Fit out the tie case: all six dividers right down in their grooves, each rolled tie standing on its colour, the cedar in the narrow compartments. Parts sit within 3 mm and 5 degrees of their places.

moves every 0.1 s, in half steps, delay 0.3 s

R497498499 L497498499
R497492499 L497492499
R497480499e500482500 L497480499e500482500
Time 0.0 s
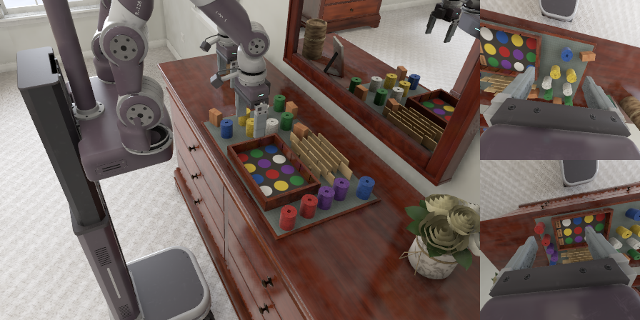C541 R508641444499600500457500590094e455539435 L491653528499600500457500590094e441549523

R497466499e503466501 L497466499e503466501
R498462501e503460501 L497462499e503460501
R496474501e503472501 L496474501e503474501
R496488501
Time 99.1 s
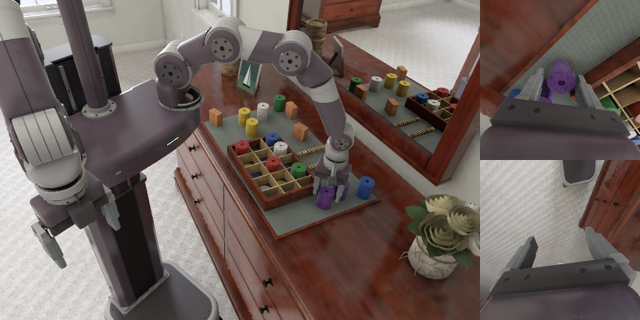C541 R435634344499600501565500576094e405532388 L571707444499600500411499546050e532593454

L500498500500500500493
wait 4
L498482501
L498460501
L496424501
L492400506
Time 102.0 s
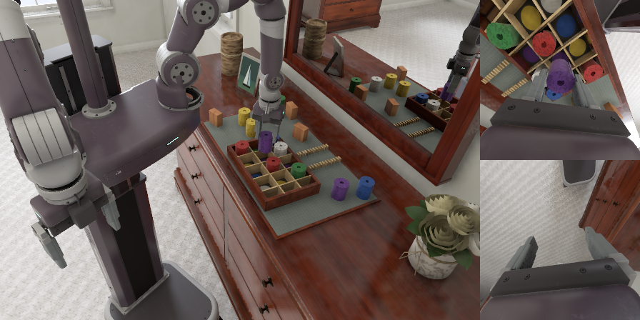C541 R435634344499600501565500576094e405533388 L525688491499600500406499535050e512563488

Re500502500 L497548499e536544514
L500556500e542552515
L498556501
L498550501
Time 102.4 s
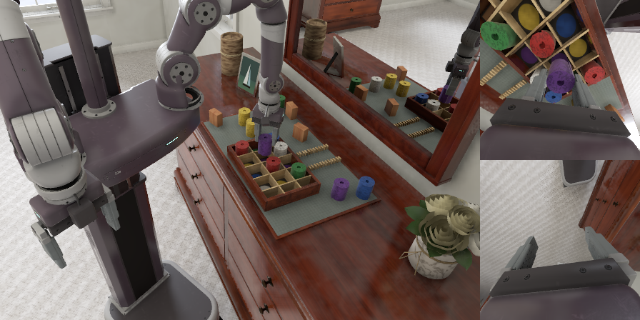C541 R435634344499600501565500576094e405533388 L525692492499600500406499535050e514565489

L497534499
L496516498
L496504498
L497500499500500500510
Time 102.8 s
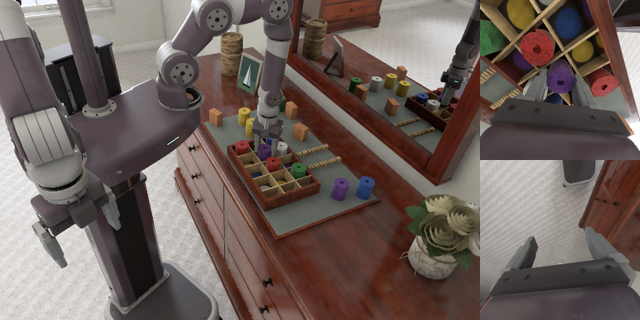C541 R435634344499600501565500576094e405533388 L525704492499600500406499535050e521576491

L497500499500500500505
hold
hold
hold
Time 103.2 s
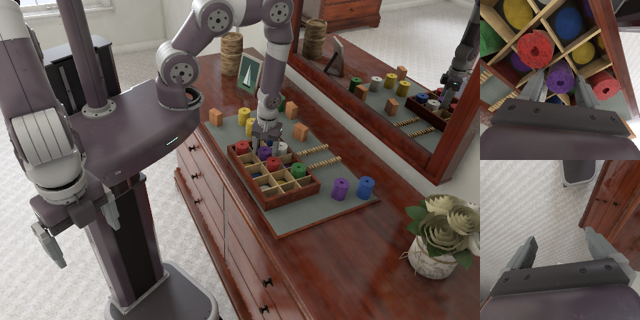C541 R435634344499600501565500576094e405533388 L525705492499600500406499535059e522578491

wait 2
L497454499
Re500502500 L496418508500498500500e470422499
L489426547500490500500e458434531
Re498500501 L478462591498482501500e441472563
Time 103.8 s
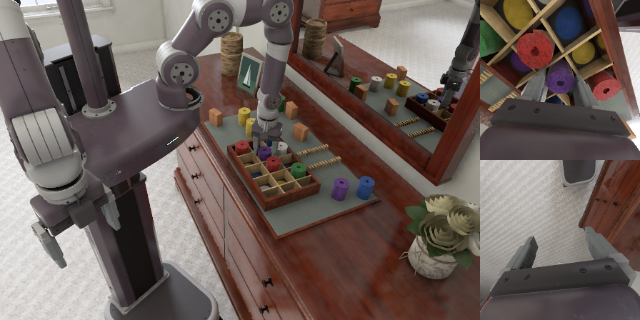C541 R435634344499600501565500576094e405533388 L525705492500600500406499535055e522578491

L472486621498476501500e440498583
L469496631499474498504e446506588
Re498500501 L470500633500474500500e451510585
L470502625500476500508
